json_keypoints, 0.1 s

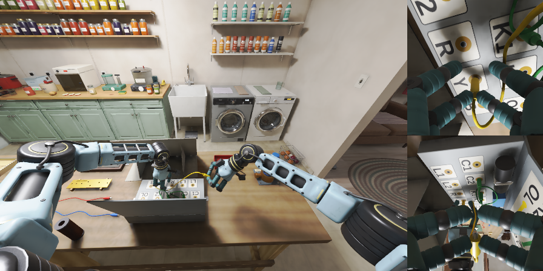R 488 114 177, -15 64 -75, -98 -22 1, 5, tips 19 -11 109, 19 10 109, -19 11 109, -19 -11 110. L 477 352 67, -1 10 -99, -100 -7 1, 28, tips 19 22 131, 19 -22 131, -19 -9 127, -19 9 127. Base. Camera 136 27 673, 77 25 -59, 30 -95 0
{"right": {"points": [505.6, 36.8, 267.1, 499.8, 116.4, 176.6, 475.9, 111.0, 176.8], "thumb": [18.6, -10.6, 109.1], "index": [18.6, 10.1, 109.2], "middle": [-18.6, 10.8, 109.4], "ring": [-18.6, -10.7, 109.5]}, "left": {"points": [478.4, 339.8, 186.4, 452.8, 350.5, 67.2, 500.6, 353.9, 66.9], "thumb": [18.6, 22.3, 131.4], "index": [18.6, -21.8, 131.0], "middle": [-18.6, -9.2, 127.0], "ring": [-18.6, 8.8, 126.8]}, "base": [0.0, 0.0, 0.000]}

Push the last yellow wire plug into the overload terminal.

{"right": {"points": [506.3, 37.3, 266.8, 500.4, 116.9, 176.3, 476.5, 111.5, 176.5], "thumb": [18.6, -10.7, 109.2], "index": [18.6, 10.0, 108.6], "middle": [-18.6, 2.8, 103.4], "ring": [-18.6, -2.7, 103.6]}, "left": {"points": [478.6, 340.3, 175.7, 452.8, 350.8, 56.6, 500.5, 354.1, 56.2], "thumb": [18.6, 22.2, 131.6], "index": [18.6, -22.5, 131.5], "middle": [-18.6, -2.2, 124.3], "ring": [-18.6, 2.0, 124.2]}, "base": [0.0, -0.2, 0.000]}
